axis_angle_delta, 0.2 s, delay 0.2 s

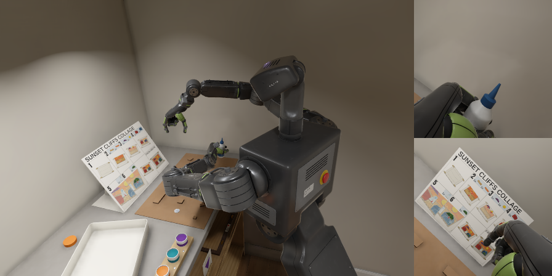R 608 30 285, 0 0 -100, 78 62 0, 47, tips 15 5 123, 15 89 124, 6 43 75, -10 40 66, -21 39 59. L 551 -224 99, -7 -93 -37, -95 17 -27, 5, tips 15 -33 124, 21 -55 125, 4 -52 124, -12 -51 121, -27 -60 109. Base. Camera -343 599 769, 71 -56 -44, -65 -75 -9

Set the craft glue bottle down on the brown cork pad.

right position: 0.0 -0.1 0.0; gripper: 4.7; thumb: 0.0 0.0 0.0; index: 0.1 0.0 0.1; middle: 0.0 0.0 0.0; ring: -0.1 0.1 0.0; little: 0.0 0.0 0.0
left position: 0.5 -4.3 -3.5; rotation: -0.46 0.71 0.53 9.1; gripper: 0.0; thumb: 0.1 -0.7 -0.2; index: 0.0 0.4 -0.1; middle: 0.0 0.0 0.0; ring: 0.0 0.0 0.0; little: 0.1 0.2 0.0
base: 0.0 0.0 0.0
